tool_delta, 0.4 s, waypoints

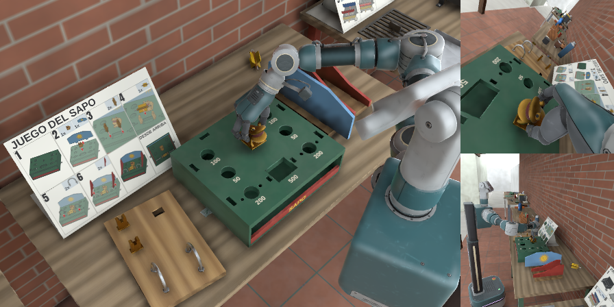R 48 992 902, -4 100 3, -79 -1 -61, 36, tips 15 21 124, 23 68 126, 6 75 125, -10 43 56, -22 42 51. Base. Camera 1152, -1 77 64, 100 1 0

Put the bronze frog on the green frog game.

R502502506503502496485t502531490i498484495m500485495r500500500l500500500
